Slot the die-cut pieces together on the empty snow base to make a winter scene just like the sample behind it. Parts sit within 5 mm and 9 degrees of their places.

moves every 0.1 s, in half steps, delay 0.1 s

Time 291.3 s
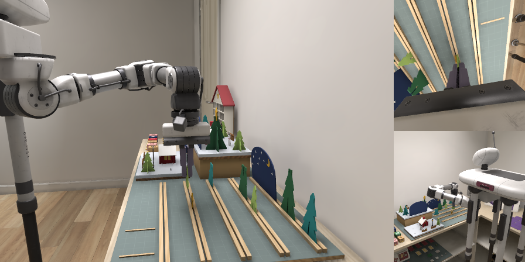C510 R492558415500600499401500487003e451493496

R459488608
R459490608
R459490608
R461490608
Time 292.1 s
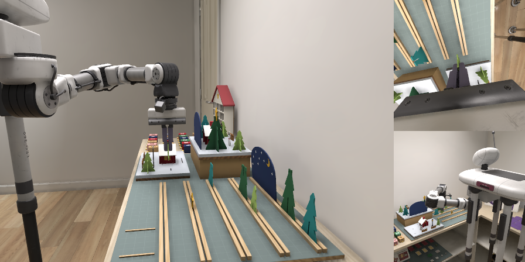C510 R476553460500600499401500487003e406494518

R459490608
R459490608
R461490608e418516495
R461492610
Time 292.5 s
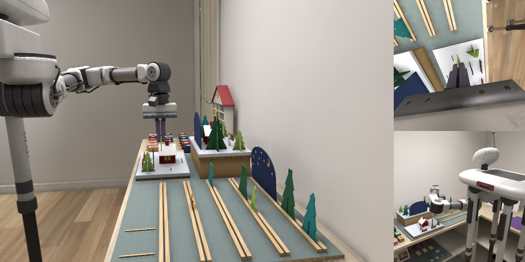C510 R469551479500600499401500487003e385496519

R461492610
R459492608
R459496608
R461504608500500502500
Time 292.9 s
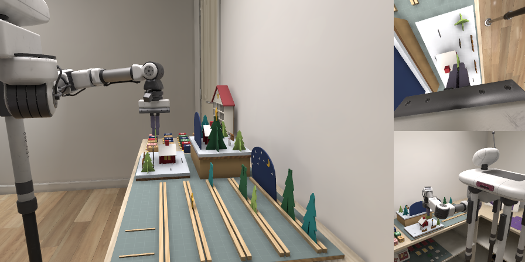C510 R461549502501600499401500487003e370499517

R461512608
R461524604
R465536594
R475552570
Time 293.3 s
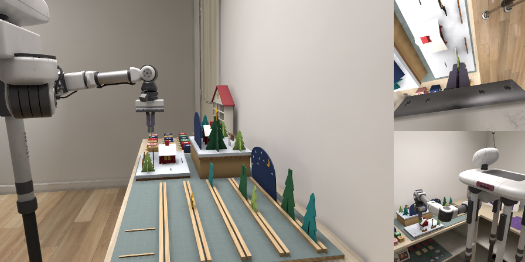C510 R451551527500600499401500487003e362502515

R484562544
R494556520
R498542506
R500528498
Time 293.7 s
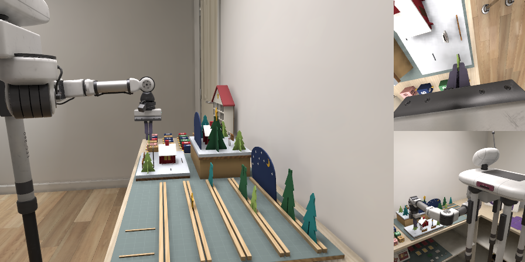C510 R447562537500600499401500487003e360507515

R500516498
R500510500
hold
R500502500
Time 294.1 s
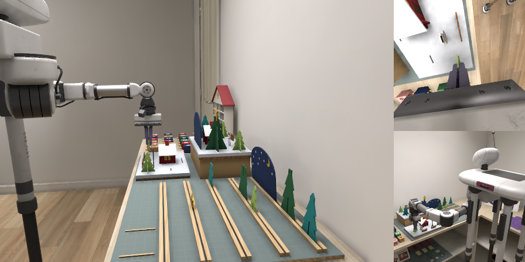C510 R447567537500600499401500487003e360509515

hold
hold
R500502500
R502508502
R502510502500498498500
